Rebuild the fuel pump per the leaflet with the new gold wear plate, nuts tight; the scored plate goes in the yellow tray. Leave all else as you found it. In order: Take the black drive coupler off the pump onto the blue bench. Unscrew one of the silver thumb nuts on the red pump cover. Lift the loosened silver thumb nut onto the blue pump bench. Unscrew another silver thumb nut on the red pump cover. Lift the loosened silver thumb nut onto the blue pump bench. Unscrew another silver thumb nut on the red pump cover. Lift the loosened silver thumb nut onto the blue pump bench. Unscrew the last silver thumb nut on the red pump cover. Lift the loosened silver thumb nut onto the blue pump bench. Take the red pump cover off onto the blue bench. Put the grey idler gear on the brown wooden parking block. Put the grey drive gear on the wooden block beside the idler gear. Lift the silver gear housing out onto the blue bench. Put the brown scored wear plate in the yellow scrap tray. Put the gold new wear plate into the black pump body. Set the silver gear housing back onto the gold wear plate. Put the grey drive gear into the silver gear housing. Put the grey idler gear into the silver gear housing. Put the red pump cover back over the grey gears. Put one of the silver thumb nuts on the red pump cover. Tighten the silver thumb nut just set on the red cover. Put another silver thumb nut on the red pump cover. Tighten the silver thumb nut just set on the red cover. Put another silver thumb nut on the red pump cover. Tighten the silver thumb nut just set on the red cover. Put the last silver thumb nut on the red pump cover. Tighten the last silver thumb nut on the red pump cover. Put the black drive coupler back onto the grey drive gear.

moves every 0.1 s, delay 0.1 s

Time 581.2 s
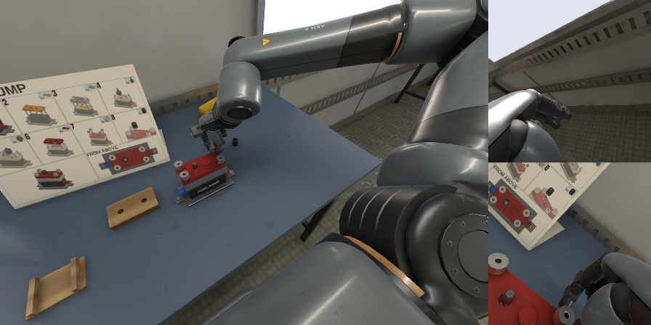C548 R478589342500600499449501586005t515531622i525561624m506544572r487540564e577516320 L343571211500600499598500478096t517513622i529394623m506393625r482393621e410578148

R502499499501556499500t506522492m500500497
R501500498500557499500t506521493i498479491m500500497r500500497e441486511
R501500498500557499500t507518494i499482492m500500497
R501499498500557499500t506515496i499485494m500500497r500501497
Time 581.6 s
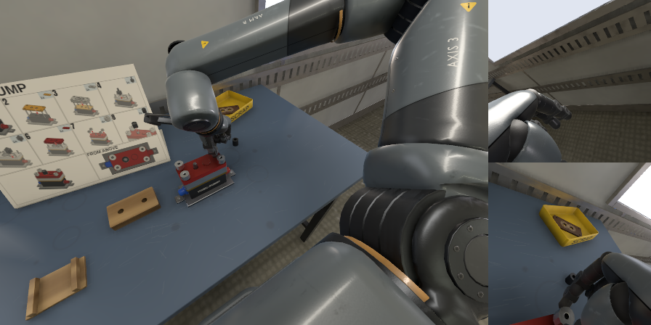C548 R478589341499600499529501596005t514531623i525560624m506544568r487540561e554508326 L343571211500600499598500478096t517513622i529394623m506393625r482393621e410578148

R500499498500557499500t506512497i499488496m500500497e460506506
R499500498500556500500t504511497i499489496r500501498
R499500498501557500500t504510497i499490496m500501498r500501499
R499500499500556500500r500501499e485514507
